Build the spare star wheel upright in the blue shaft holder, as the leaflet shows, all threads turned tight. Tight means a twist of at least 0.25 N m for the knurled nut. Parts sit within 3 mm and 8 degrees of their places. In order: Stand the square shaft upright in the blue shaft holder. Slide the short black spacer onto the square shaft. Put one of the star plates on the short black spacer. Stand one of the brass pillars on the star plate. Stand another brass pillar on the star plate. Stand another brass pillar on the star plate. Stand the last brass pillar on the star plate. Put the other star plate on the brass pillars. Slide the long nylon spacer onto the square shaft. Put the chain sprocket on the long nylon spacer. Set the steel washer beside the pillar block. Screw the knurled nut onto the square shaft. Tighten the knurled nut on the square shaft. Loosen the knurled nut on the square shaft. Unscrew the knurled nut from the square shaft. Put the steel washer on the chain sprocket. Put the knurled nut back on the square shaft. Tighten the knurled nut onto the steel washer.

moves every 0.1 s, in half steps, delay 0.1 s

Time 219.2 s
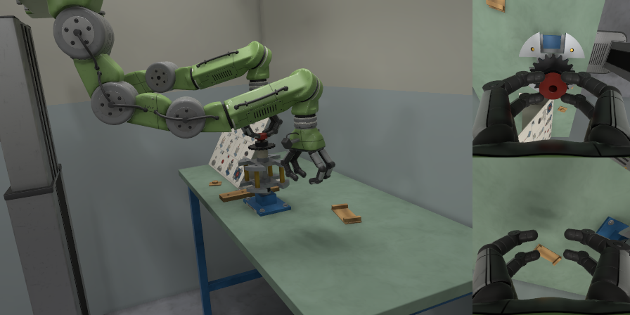C515 R541584496500600501430500572036t518474630i518526630m482527631r482474631e464533488 L515563552500600499417500445022t519521630i518483631m482481630r482523630e438510566

L494498502500382500500e504502500
L494498502500384500500t500496498i500508496m500509496r500492497
Re504498500 L496498502500384500500t500499500i500503499m500503499r500497499e502498500
L496498500500390500500t500501500i500499500m500499500r500501500
L496498500500432500500t500502500
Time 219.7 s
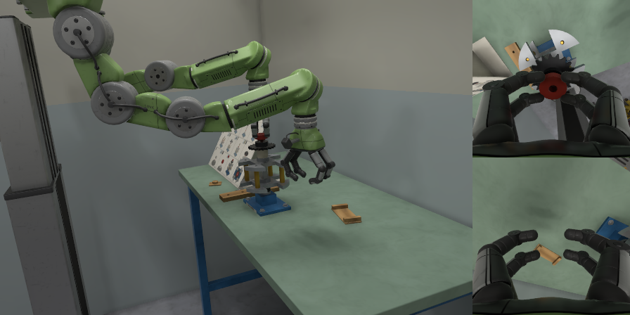C515 R541584496500600501430500572036t518474630i518526630m482527631r482474631e464533488 L515563552501600500512500401022t519521630i518483631m482481630r482523630e438508566

Lt500502500i500498500m500498500r500502500
Lt500503500i500497500m500497500r500503500
L496498500500500498500r500502500
Li500498500r500499500
L496498502
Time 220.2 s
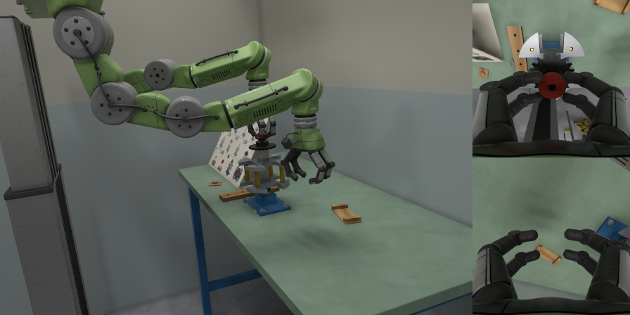C515 R541585496500600501430499572036t518474630i518526630m482527631r482474631e464533488 L515563552501600500532500405029t519525630i518480631m482478630r482526631e438508566

L496498502500508500500r500498500
Re504496500 L496500502500550500500e508514501
L498500502500594500500i500501500
L498498502500614500500
L498498502500618500500
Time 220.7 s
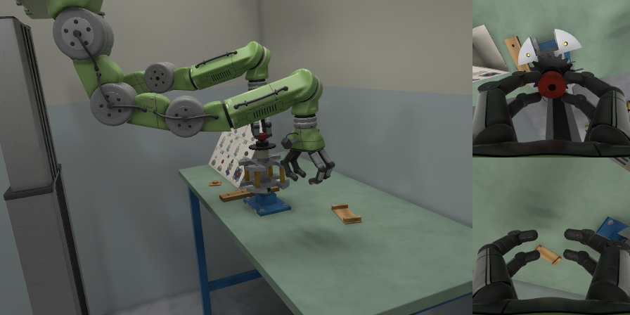C515 R541585496500600501430499572036t518474630i518526630m482527631r482474631e464532488 L514563552501600500496500400030t519525630i518479631m482477630r482524630e438511566

L496498502500616500500
L496498500500616500500i500501499
L496498500500618500500
L496498500500618500500
L496498502500616500500
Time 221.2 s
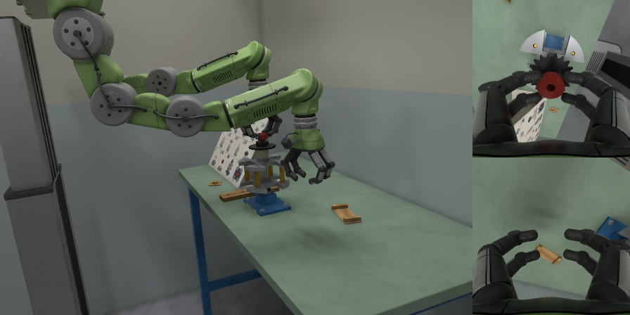C515 R541585496500600501430500572036t518474630i518526630m482527631r482474631e464532488 L515563552500600499408500460030t519525630i518479631m482477630r482524630e439514565

L496500502500618500500
L496500502500618500500
L496498502500618500500
L496498502500618500500
L496498502500616500500
